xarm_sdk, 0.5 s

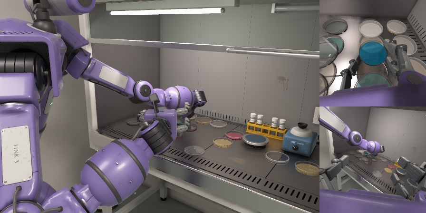R 450 -50 268, 24 97 -7, 97 -24 3, 128. L 567 556 32, -48 63 -61, 64 72 25, 77. Camera 326 -918 566, 11 95 -30, 99 -12 0
right.set_servo_cartesian([450.3, -50.0, 267.8, 160.4, -85.7, 95.6])
right.set_gripper_position(850)
left.set_servo_cartesian([567.3, 555.6, 32.2, 158.0, -48.7, 155.3])
left.set_gripper_position(509)

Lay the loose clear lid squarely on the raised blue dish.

right.set_servo_cartesian([478.6, -22.7, 229.1, 170.9, -76.1, 85.9])
left.set_servo_cartesian([567.3, 556.5, 62.0, 158.3, -48.5, 153.3])
left.set_gripper_position(470)
